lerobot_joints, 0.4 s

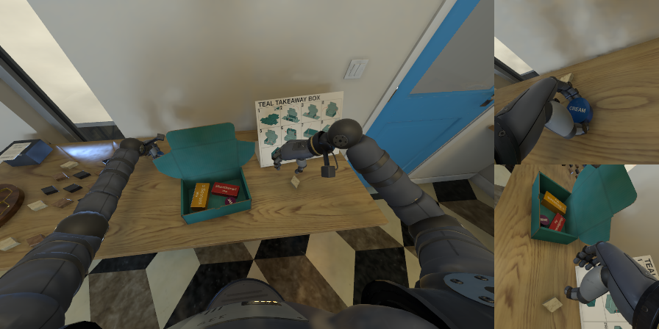R joints 33 47 -26 120 68 -81 -21, 480 -191 167, 15 -8 -99, 44 90 0, 50, tips 15 14 124, 21 79 125, 4 79 125, -13 80 122, -27 82 109. L joints 47 26 -28 50 24 -48 33, 745 370 21, 16 -11 -98, -91 -39 -10, 47, tips 15 -13 125, 23 -75 126, 6 -75 125, -10 -40 65, -21 -39 58. Torso joints 787. Base. Head -6 49. Camera 128 -8 615, 65 -7 -76, -11 -99 0
{"right_j1.pos": 32.7, "right_j2.pos": 47.1, "right_j3.pos": -26.0, "right_j4.pos": 120.1, "right_j5.pos": 67.8, "right_j6.pos": -80.5, "right_j7.pos": -21.5, "right_grip.pos": 52, "right_thumb_x.pos": 14.8, "right_thumb_y.pos": 14.5, "right_thumb_z.pos": 124.1, "right_index_x.pos": 20.6, "right_index_y.pos": 79.0, "right_index_z.pos": 125.1, "right_middle_x.pos": 4.1, "right_middle_y.pos": 79.1, "right_middle_z.pos": 125.2, "right_ring_x.pos": -12.7, "right_ring_y.pos": 79.8, "right_ring_z.pos": 121.5, "right_little_x.pos": -27.1, "right_little_y.pos": 81.9, "right_little_z.pos": 109.1, "left_j1.pos": 47.4, "left_j2.pos": 26.3, "left_j3.pos": -28.1, "left_j4.pos": 49.7, "left_j5.pos": 24.2, "left_j6.pos": -47.6, "left_j7.pos": 33.4, "left_grip.pos": 49, "left_thumb_x.pos": 15.0, "left_thumb_y.pos": -13.2, "left_thumb_z.pos": 124.6, "left_index_x.pos": 23.5, "left_index_y.pos": -75.3, "left_index_z.pos": 125.6, "left_middle_x.pos": 5.8, "left_middle_y.pos": -75.1, "left_middle_z.pos": 125.3, "left_ring_x.pos": -10.0, "left_ring_y.pos": -40.0, "left_ring_z.pos": 64.9, "left_little_x.pos": -21.5, "left_little_y.pos": -39.0, "left_little_z.pos": 58.3, "t1.pos": 786.6, "forward.pos": 0.0, "left.pos": 0.0, "turn_left.pos": 0.0, "pan.pos": -6.2, "tilt.pos": 49.1}

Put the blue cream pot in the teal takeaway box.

{"right_j1.pos": 32.7, "right_j2.pos": 47.2, "right_j3.pos": -26.0, "right_j4.pos": 120.2, "right_j5.pos": 67.8, "right_j6.pos": -80.5, "right_j7.pos": -21.5, "right_grip.pos": 52, "right_thumb_x.pos": 14.9, "right_thumb_y.pos": 14.6, "right_thumb_z.pos": 124.2, "right_index_x.pos": 20.7, "right_index_y.pos": 78.9, "right_index_z.pos": 125.1, "right_middle_x.pos": 4.2, "right_middle_y.pos": 79.5, "right_middle_z.pos": 125.6, "right_ring_x.pos": -12.6, "right_ring_y.pos": 79.9, "right_ring_z.pos": 121.5, "right_little_x.pos": -28.0, "right_little_y.pos": 81.1, "right_little_z.pos": 109.6, "left_j1.pos": 47.6, "left_j2.pos": 27.0, "left_j3.pos": -27.8, "left_j4.pos": 51.7, "left_j5.pos": 24.4, "left_j6.pos": -49.6, "left_j7.pos": 33.6, "left_grip.pos": 32, "left_thumb_x.pos": 16.0, "left_thumb_y.pos": -26.2, "left_thumb_z.pos": 123.6, "left_index_x.pos": 23.5, "left_index_y.pos": -68.3, "left_index_z.pos": 124.6, "left_middle_x.pos": 5.8, "left_middle_y.pos": -68.1, "left_middle_z.pos": 124.3, "left_ring_x.pos": -10.0, "left_ring_y.pos": -40.0, "left_ring_z.pos": 60.7, "left_little_x.pos": -20.0, "left_little_y.pos": -39.3, "left_little_z.pos": 54.4, "t1.pos": 786.7, "forward.pos": -0.1, "left.pos": 0.0, "turn_left.pos": 0.0, "pan.pos": -6.2, "tilt.pos": 49.0}
